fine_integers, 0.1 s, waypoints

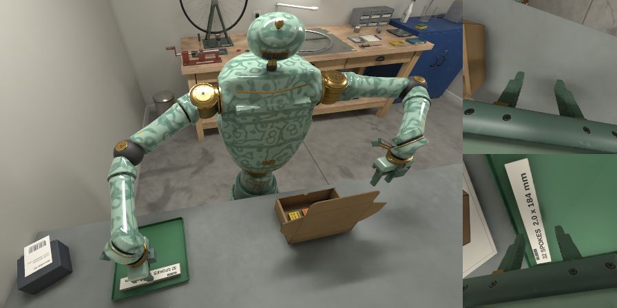R 483 -491 63, -2 0 -100, -100 -9 2, 49. L 341 386 142, 1 4 -100, -6 100 4, 51. Base. Camera 751 -244 824, -69 9 -72, 16 99 -3
48253,-49074,6268,23103,-21119,-223,4880,34076,38589,14171,-875,31288,576,5073,0,0,0

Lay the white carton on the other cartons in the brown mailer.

48665,-49679,6207,23094,-21110,-93,4913,34054,38611,14126,-874,31291,574,5073,7,-10,1
